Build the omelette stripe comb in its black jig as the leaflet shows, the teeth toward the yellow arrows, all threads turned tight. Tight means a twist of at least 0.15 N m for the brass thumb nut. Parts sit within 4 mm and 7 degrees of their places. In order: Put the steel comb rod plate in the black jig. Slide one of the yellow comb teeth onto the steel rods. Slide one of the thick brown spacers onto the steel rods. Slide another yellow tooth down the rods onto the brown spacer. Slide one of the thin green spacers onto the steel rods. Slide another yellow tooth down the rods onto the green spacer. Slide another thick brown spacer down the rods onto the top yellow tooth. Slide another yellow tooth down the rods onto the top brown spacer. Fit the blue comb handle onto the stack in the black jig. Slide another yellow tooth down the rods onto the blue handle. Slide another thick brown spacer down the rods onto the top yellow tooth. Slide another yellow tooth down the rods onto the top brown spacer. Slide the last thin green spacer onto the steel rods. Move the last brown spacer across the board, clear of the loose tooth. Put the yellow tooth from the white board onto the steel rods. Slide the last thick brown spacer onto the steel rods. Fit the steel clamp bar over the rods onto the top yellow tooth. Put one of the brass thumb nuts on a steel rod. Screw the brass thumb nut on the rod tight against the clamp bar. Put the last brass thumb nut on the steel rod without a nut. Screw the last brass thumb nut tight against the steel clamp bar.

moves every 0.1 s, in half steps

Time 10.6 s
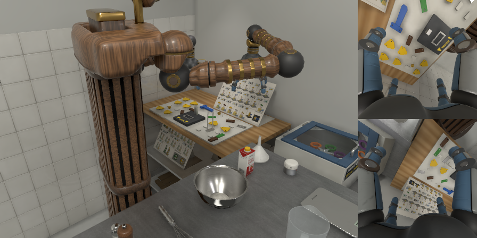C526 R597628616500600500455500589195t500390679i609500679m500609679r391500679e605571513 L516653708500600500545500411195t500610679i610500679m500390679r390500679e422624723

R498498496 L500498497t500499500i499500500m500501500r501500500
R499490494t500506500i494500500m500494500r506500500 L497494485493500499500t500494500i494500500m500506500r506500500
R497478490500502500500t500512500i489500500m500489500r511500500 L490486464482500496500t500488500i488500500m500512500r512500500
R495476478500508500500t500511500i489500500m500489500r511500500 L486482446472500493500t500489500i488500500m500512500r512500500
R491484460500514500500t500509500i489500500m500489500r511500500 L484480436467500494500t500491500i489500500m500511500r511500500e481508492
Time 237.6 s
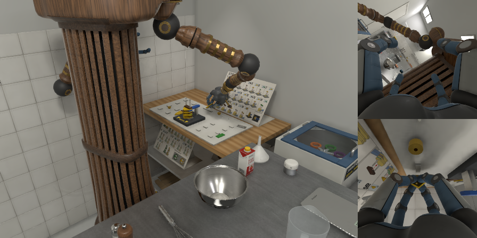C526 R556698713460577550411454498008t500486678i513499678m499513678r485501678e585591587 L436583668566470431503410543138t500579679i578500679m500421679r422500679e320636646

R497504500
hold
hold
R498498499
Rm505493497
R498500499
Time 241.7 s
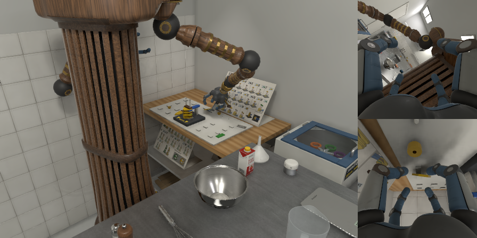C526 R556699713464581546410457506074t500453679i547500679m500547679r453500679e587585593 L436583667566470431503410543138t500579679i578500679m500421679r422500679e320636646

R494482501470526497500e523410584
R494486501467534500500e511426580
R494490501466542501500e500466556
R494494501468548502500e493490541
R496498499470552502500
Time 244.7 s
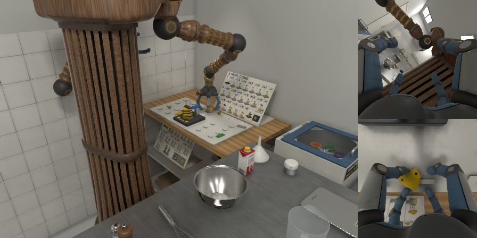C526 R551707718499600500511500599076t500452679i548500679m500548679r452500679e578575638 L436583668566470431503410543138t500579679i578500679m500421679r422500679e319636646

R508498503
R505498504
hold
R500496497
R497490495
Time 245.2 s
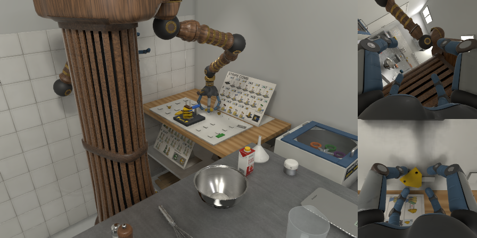C526 R552707719499600500511500599076t500452679i548500679m500548679r453500679e578575638 L436583668566470431503410543138t500579679i578500679m500421679r422500679e319636646

R495482493
R496474492500504500500e507478501
R503470490500512500500e510476497
R505476484500524500500
R509484479500532500500
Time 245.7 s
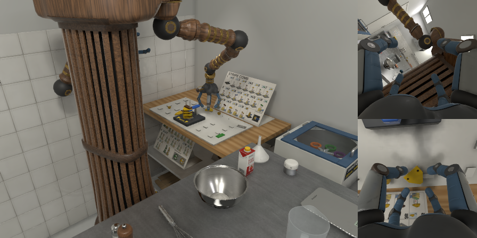C526 R552701717500600500518500598076t500452679i548500679m500548679r453500679e581570636 L436583668566470431503410543138t500579679i578500679m500421679r422500679e320636646

R508492481500526500500
R506494487500518500500
R501496493500512500500
R498498496500506500500
hold
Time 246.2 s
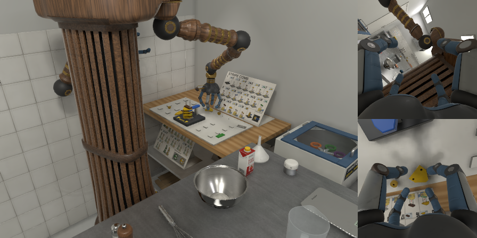C526 R554700713500600501537500593076t500452679i548500679m500548679r453500679e583570632 L436583668566470431503410543138t500579679i578500679m500421679r422500679e320637646

hold
hold
R496502502500490500500t500501500i499500500m500499500r501500500
R493508505500480500500
R493518505498480499500
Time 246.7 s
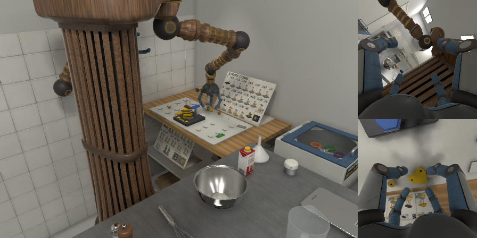C526 R553701714500600500528500596074t500453679i547500679m500547679r453500679e582571633 L436583668566470431503410543138t500579679i578500679m500421679r422500679e320636646

R495522503498484499500e487510520
R497524500500492500500
R498520499t500504500i497500500m500496500r503500500
R500514497t500506500i494500500m500494500r506500500
R500506497t500506500m500494500
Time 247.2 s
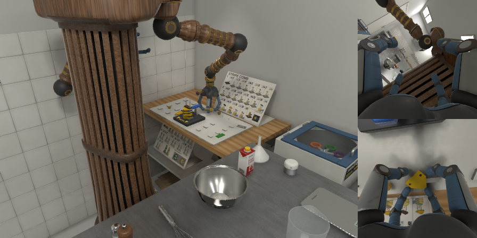C526 R552707715500600500523500597066t500458679i543500679m500543679r457500679e580574636 L436583668566470431503410543138t500579679i578500679m500421679r422500679e320636646

Rt500506500i494500500m500494500r506500500
R498498499t500506500i494500500m500494500r506500500
Rt500506500i494500500m500494500r506500500
Rt500506500i494500500m500494500r506500500
Rt500506499i499500499m500498499r501500499
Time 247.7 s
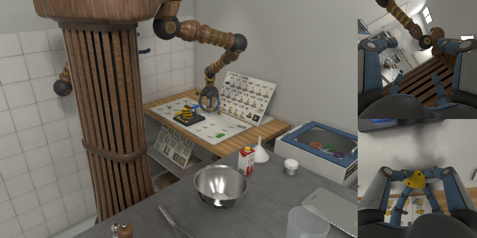C526 R552707715500600500523500597052t500465680i537500680m500537680r463500680e579574636 L436583668566470431503410543138t500579679i578500679m500421679r422500679e320636646

Rt500503499i495500498m500495498r505500498
Rt500503498i493500497m500493497r507500497
hold
Ri494500498r506500498
R498496499m500494498
R498492499
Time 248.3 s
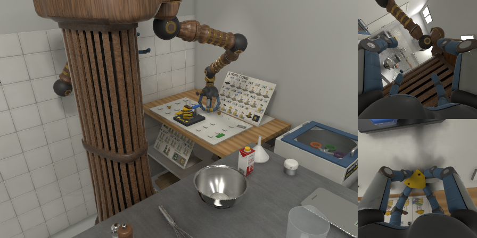C526 R552707715500600500523500597051t500466679i537500679m500536679r463500679e579574636 L436583668566470431503410543138t500579679i578500679m500421679r422500679e320636646

R500488497
R500486497
R500484497
R498484499
R498486499
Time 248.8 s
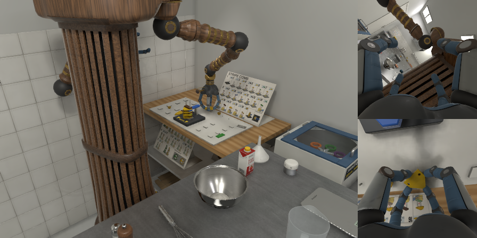C526 R552703715500600500523500597051t500466679i537500679m500536679r463500679e581572635 L436583668566470431503410543138t500579679i578500679m500421679r422500679e320636646

R500488497
hold
hold
hold
hold
R497496498500486500500e498492509
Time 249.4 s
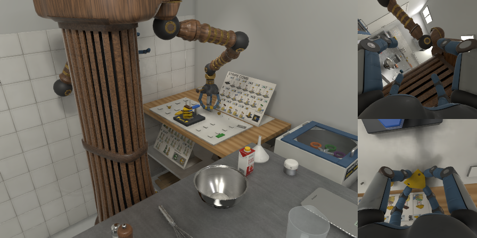C526 R552702715500600500521500598051t500466679i537500679m500536679r463500679e581571635 L436583668566470431503410543138t500579679i578500679m500421679r422500679e320636646

R494494495500472500500
R491490493500456500500
R489488489500444500500e501484506
R489486489500438500500e501478508
R490486490500436500500e501480508
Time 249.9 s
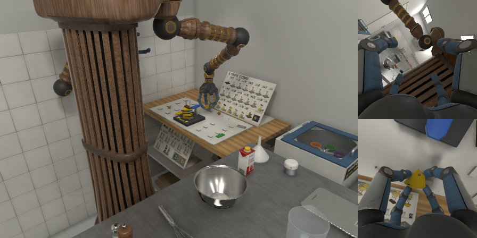C526 R550699713500600500473500596051t500466679i537500679m500536679r463500679e582566636 L436583668566470431503410543138t500579679i578500679m500421679r422500679e320636646

R489488489500436500500e502482504
R489486489500436500500e502478504
R489484489500438500500e500478510
R489482489499440502500e502478504
R492476491499452502500e502478504
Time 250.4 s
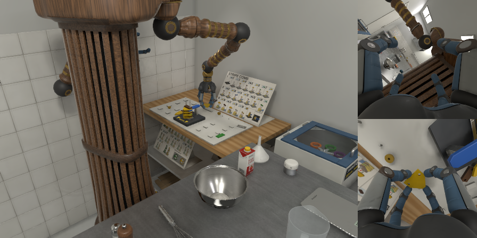C526 R547695710500600500423500564051t500466679i537500679m500536679r463500679e582560637 L436583668566470431503410543138t500579679i578500679m500421679r422500679e320637646

R493470492500464500500
R489458491500476500500
R484446485500482500500
R468440470500470500500e508448493
R449438455500454500500e505440497
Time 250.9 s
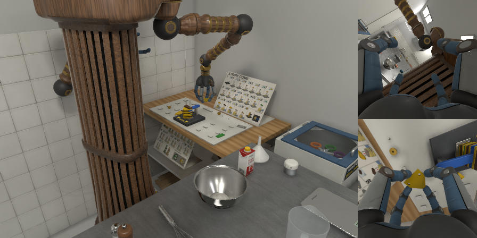C526 R541682705500600500408500539051t500466679i537500679m500536679r463500679e585549635 L436583668566469431503410543138t500579679i578500679m500421679r422500679e320637646

R438436446500444500500e504440495 Le503500502
R436438442499440502500e501442496
R436440442497440500500e497442500 Le505506507
R435442441497438500500e493446505
R432454441499436502500e493450509
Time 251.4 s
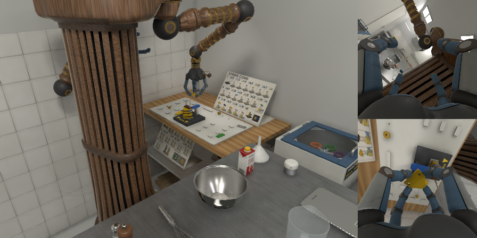C526 R524666690500600501402500481051t500466679i537500679m500536679r463500679e585532635 L436583668565469431503410543138t500579679i578500679m500421679r422500679e320637646

R431470438499438502500
R438482443497442500500
R446496452497450500500
R465510467499466502500
R479518481500482500500
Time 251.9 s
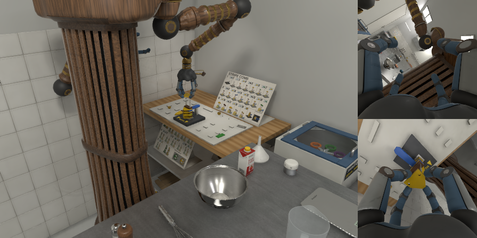C526 R510664678500600500420500440051t500466679i537500679m500536679r463500679e582528639 L436583668566469431503410543138t500579679i578500679m500421679r422500679e320636646

R490516490
R498508496
R501502498499500502500
hold
hold
hold
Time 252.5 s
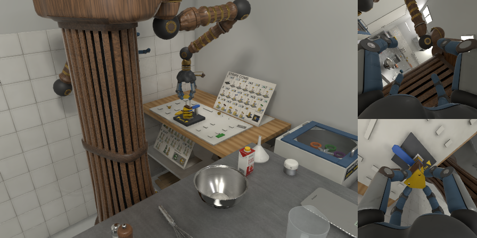C526 R509666677500600499421499439051t500466679i537500679m500536679r463500679e581530641 L436583668566470431503410543138t500579679i578500679m500421679r422500679e319636646

R500498497501500498500
R499500494503498500500
R499500494503496500500
R499502494e496496505
R499504494
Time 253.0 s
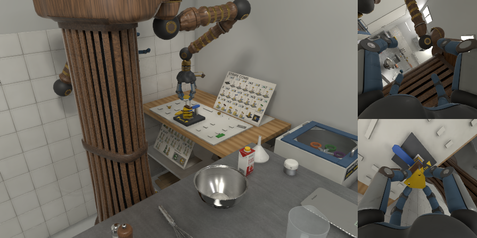C526 R509667676500600501422501438051t500466679i537500679m500536679r463500679e581530641 L436583668566470431503410543138t500579679i578500679m500421679r422500679e320636646

R498506496
R498508499
R498510499
R500508497
R500508497
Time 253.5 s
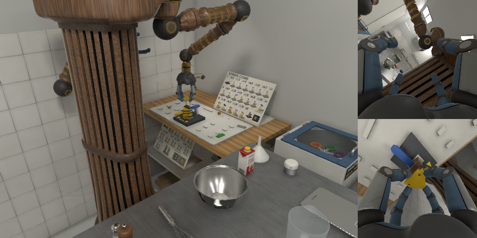C526 R509669676500600501422501438051t500466679i537500679m500536679r463500679e581532641 L436583668566470431503410543138t500579679i578500679m500421679r422500679e320637646

R498508499
R498508499
R500508497
R500506497
hold
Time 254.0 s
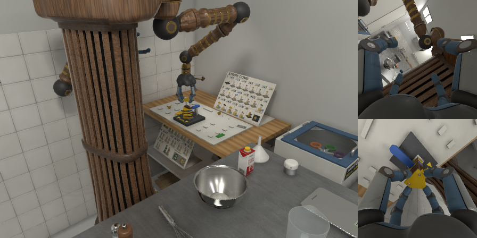C526 R509671676500600501422500438051t500466679i537500679m500536679r463500679e581534641 L436583668566470431503410543138t500579679i578500679m500421679r422500679e320637646

R500500497
hold
hold
hold
hold
R501500498
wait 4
R498514496
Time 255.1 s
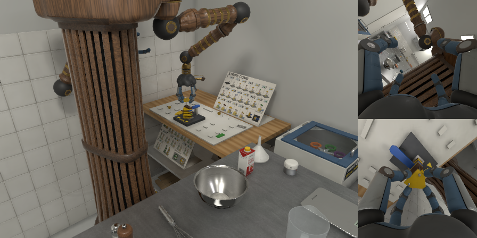C526 R510672676500600501422501438051t500466679i537500679m500536679r463500679e581534641 L436583668566470431503410543138t500579679i578500679m500421679r422500679e320637646

R498528496e506544492
R498538499e511566483 Le502502504
R500542497500500500500e507558488
R500534497e498540499
R498520499t500502499i496500499m500496499r504501499
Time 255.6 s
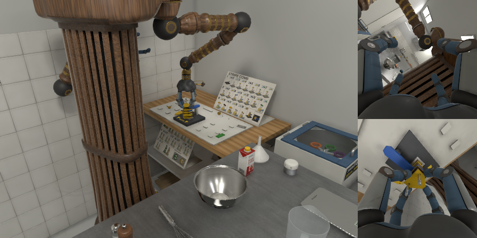C526 R509681676500600500422500438051t500466679i537500679m500536679r463500679e583547639 L436583668566470431503410543138t500579679i578500679m500421679r422500679e319636646

R498510499500500500500t500501500i499500500m500499500r501500500
R500504497t500499500i501500500m500501500r499500500
R500502497t500499500i501500500m500501500r499500500
Rt500498500i502500500m500502500r498500500
Rt500497500i503500500m500503500r497500500
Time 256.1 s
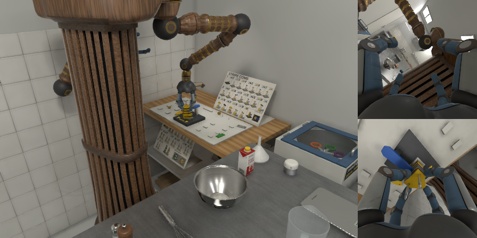C526 R509683676500600500422500438054t500464679i538500679m500538680r461500680e583549639 L436583668566470431503410543138t500579679i578500679m500421679r422500679e319636646

Rt500494500i506500500m500505500r495500500
Rt500492499i506500499m500506499r494500499
hold
Rt500497500
Rr499500500
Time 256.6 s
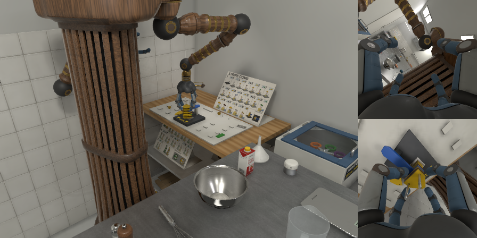C526 R509683676500600500422500438070t500455679i545500679m500544679r455500679e583549639 L436583668566470431503410543138t500579679i578500679m500421679r422500679e319636646

R498488499i499500500m500499500r501500500
R498468499t500503499i495500499m500495499r505500499
R500444497t500502500i499500500m500498500r502500500
R502424494500502500500t500505500i496500500m500496500r504500500
R508422486500512500500i497500501m500496501r503500501
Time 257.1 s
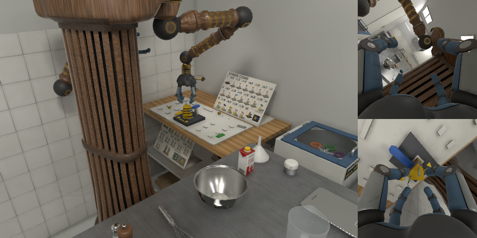C526 R510669676500600501421500439062t500459679i542500678m500541679r459500679e584540637 L436583668565469431503410543138t500579679i578500679m500421679r422500679e319636646

R520442475498530499500t500505500m500496500r504500500
R532466462498546499500t500504500i496500500m500496500r505500500
R544486451499556502500t500502499i497500499m500496499r503500499e530500419
R549502444500562503500t500503499i495500498m500495498r505500498e532510408
R549514444500566500500t500501500i499500500m500499500r501500500
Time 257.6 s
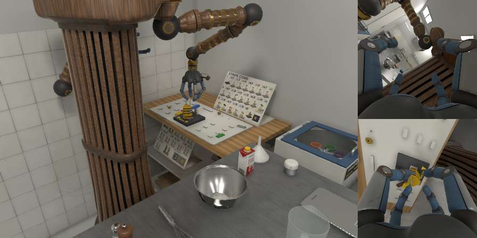C526 R521664664500600500401500484051t500464678i536500678m500535678r464500678e591535618 L436583668566470431503410543138t500579679i578500679m500421679r422500679e320637646

R549522444500566500500t500502500i497500499m500497499r503500499
R548528446500564500500
R546532445498564499500t500499501i500500501m500501501r499500501
R546534445498564499500
R548534446501564498500
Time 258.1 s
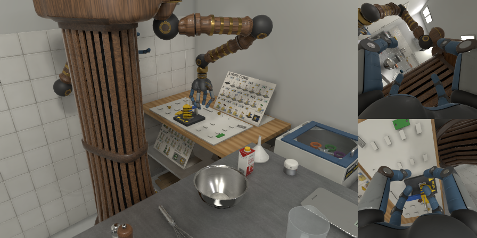C526 R534672649500600500411500546052t500464679i536500679m500535679r464500679e596546589 L436583668566470431503410543138t500579679i578500679m500421679r422500679e319636646

R548534446501564498500
R548534446498564499500m500501500e489538405
R546534447498564499500e485534406
R546534447501564498500e477534403
R546534447501564498500e471536401
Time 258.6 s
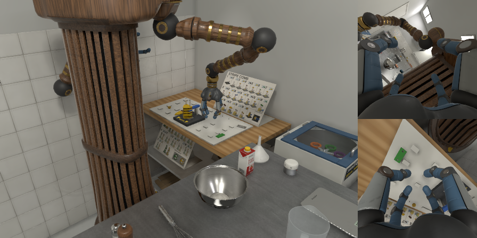C526 R548682635500600500455500589053t500464679i536500679m500536679r464500679e592557560 L436583668566470431503410543138t500579679i578500679m500421679r422500679e320637646

R545534446500564500500
R546534445498566499500
R542538449500560497500
R536546457500550497500
R526548470500536500500
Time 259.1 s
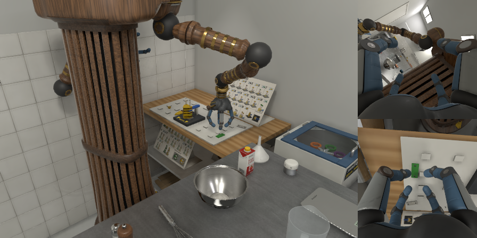C526 R560694621500600500509500600053t500464679i536500679m500536679r464500679e582568537 L436583667566470431503410543138t500579679i578500679m500421679r422500679e320637646

R512538484500518500500
R504524495500506497500
R497512500
R496504499
R497500498500500500500
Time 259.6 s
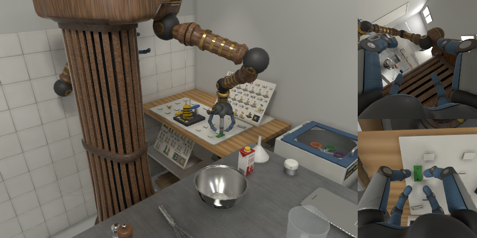C526 R561699620500600499514500599053t500464679i536500679m500536679r464500679e579573535 L436583668566470431503410543138t500579679i578500679m500421679r422500679e320637646

hold
hold
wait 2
R497498500
R496498502
hold
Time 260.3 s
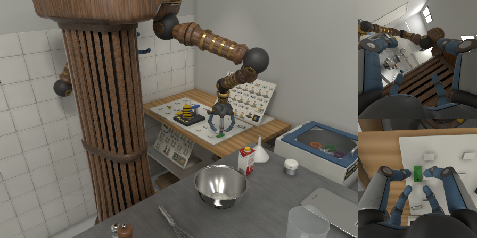C526 R561699620500600499514501599053t500464679i536500679m500536679r464500679e579573535 L436583667566470431503410543138t500579679i578500679m500421679r422500679e320637646

hold
hold
R496512502
R496526505503500500500
R498532503
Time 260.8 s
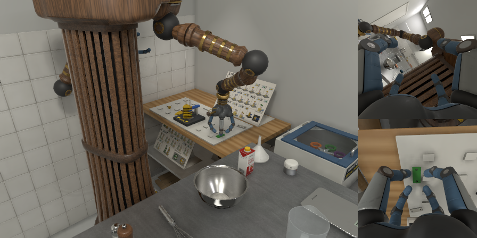C526 R561703621500600501514499599053t500464679i536500679m500536679r464500679e579576535 L436583667566470431503410543138t500579679i578500679m500421679r422500679e320637646

R498528499
R502516494
R503506490
R506500487
R506498487
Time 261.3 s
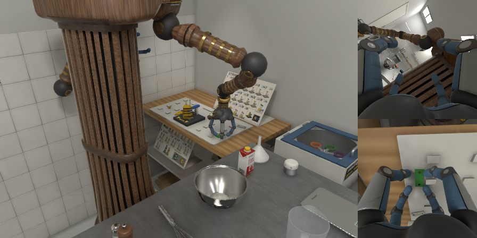C526 R562707619500600501514499599053t500464679i536500679m500536679r464500679e578578535 L436583667566470431503410543138t500579679i578500679m500421679r422500679e320637646

R504498488
R503498492
hold
hold
R492498501
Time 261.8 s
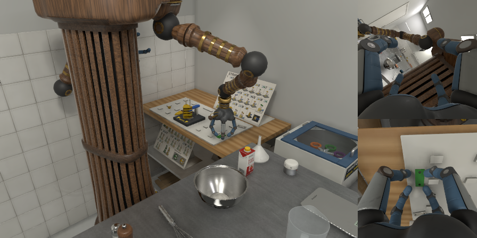C526 R563707618500600501514499599053t500464679i536500679m500536679r464500679e577577534 L436583667566470431503410543138t500579679i578500679m500421679r422500679e320637646

R488498503
hold
hold
hold
R494500501t500506500i495500500m500495500r505500500
R493502502497498500500
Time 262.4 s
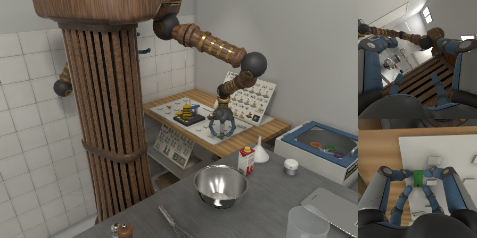C526 R562707618500600501514499599051t500465679i536500679m500536679r464500679e577577534 L436583667566470431503410543138t500579679i578500679m500421679r422500679e320637646

Rt500506500i495500500m500495500r505500500
R496500499500500500500t500506500i494500500m501494500r505500500
Rt500506500i494500500m501494500r505500500
Rt500506500i494500500m501494500r505500500
Rt500506500i494500500m501492499r505500500
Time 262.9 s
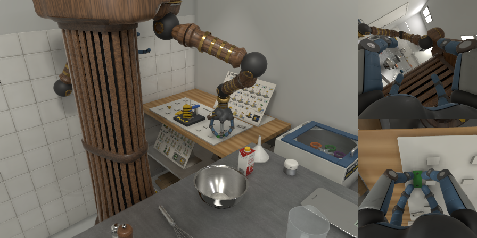C526 R561707619500600500514500599038t500475680i527500679m499532680r472500679e577578535 L436583667566470431503410543138t500579679i578500679m500421679r422500679e320637646

Rt500506500i494500500m501491499r505500500
Rt500507499i493500499m502490498r505500500
Rt500508499i498499499m502495498r506500500
Rt500508498r501500499
Rt500505497i492499496m502490496r505500497
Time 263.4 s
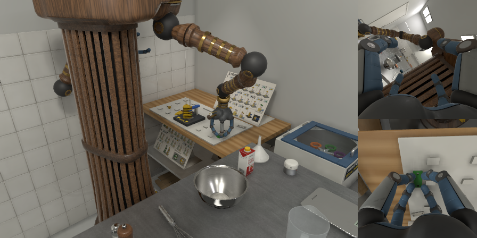C526 R561707618500600500514500599031t500480681i526502680m498531681r478500679e577577534 L436583667566470431503410543138t500579679i578500679m500421679r422500679e320637646

Rt500507495i486498494m502484493r509500495
Rt500510494i481498492m502479491r513501494
Rt500511494i481498491m502479491r514502493
hold
R496500499i484495492r513504493
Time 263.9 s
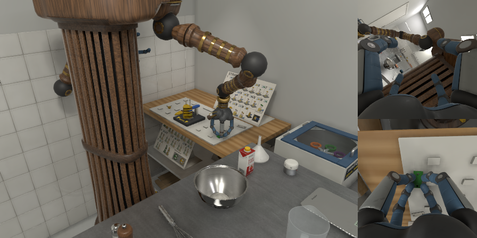C526 R561707618500600500514500599025t500480679i522506679m500525680r479496679e578577534 L436583667566470431503410543138t500579679i578500679m500421679r422500679e320637646

R497498500
R497494500
R497488500
R496484499t500508496i488493494m498490495r510506495
R496484499t500507497i490493495m497492496r508506496
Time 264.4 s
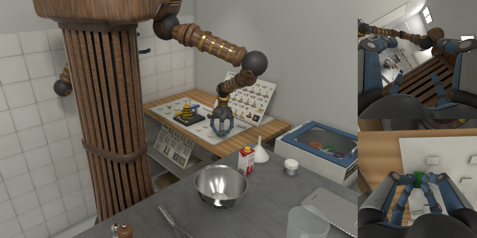C526 R561705618500600500514500599020t500482679i521508679m504522678r480494678e578576534 L436583667566470431503410543138t500579679i578500679m500421679r422500679e320637646

R498484499e506486502
R498486499
R497490500
hold
hold
hold
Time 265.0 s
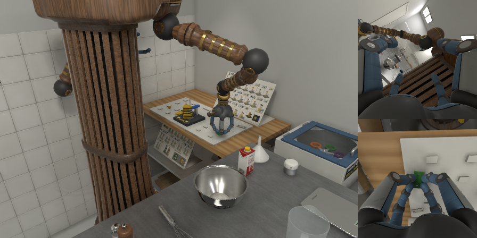C526 R561702619500600500514500599020t500482679i521508679m504522678r480494678e579574534 L436583667566470431503410543138t500579679i578500679m500421679r422500679e320637646

R492494517500488500500
R485490539500474500500
R477486561500460500500
R473484573500450500500
R469482578500446500500
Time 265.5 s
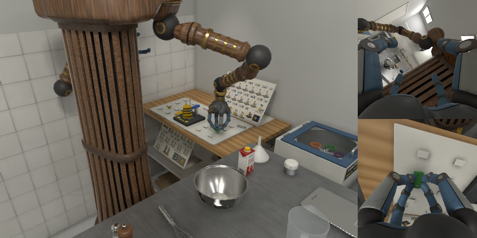C526 R557700631500600500485500599020t500482679i521508679m504522678r480494678e586572549 L436583667566470431503410543138t500579679i578500679m500421679r422500679e320637646

R470480573500450500500t500508496i488492494m496490495r510506496
R477474555501462498500t500509495i486492493m496489494r511506494
R483466535501474498500m496488494
R477456525500478500500
R468448528500474500500t500507497i490492495m496492496r507506496e516460551
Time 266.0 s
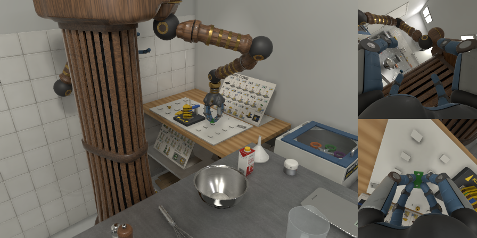C526 R551692645501600500452500588020t500482679i521508679m504522678r480494678e592566568 L436583667566470431503410543138t500579679i578500679m500421679r422500679e320637646

R453440540502464501500
R443436550500456500500t500507496i489492494m496491495r508506496
R438434553500452500500
R436434552499450502500t500508496i488492494m496490495r510506496
R436434552499452502500t500509495i486492493m496489494r511506494
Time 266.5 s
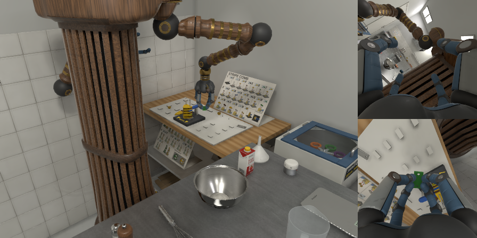C526 R536674658500600500420500561020t500482679i521508679m504522678r480494678e596553589 L436583668566469431503410543138t500579679i578500679m500421679r422500679e320636646

R436436552500452500500m496488494
R432444554500448500500e486456609
R429454558500444500500
R433468556499448502500
R442484548499456502500
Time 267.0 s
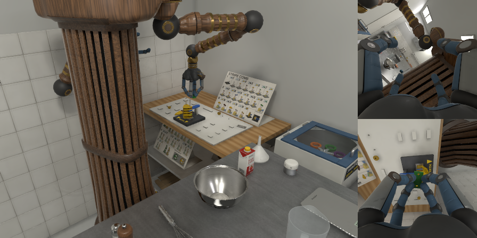C526 R518661674501600500401501515020t500482679i521508679m504522678r480494678e591543618 L436583668565469431503410543138t500579679i578500679m500421679r422500679e320636646

R462500532502470501500
R480512515502484501500
R493514502t500508496i488492494m496490495r509506495
R498508499502498501500t500507497i490492495m496492496r507506496
R500504497
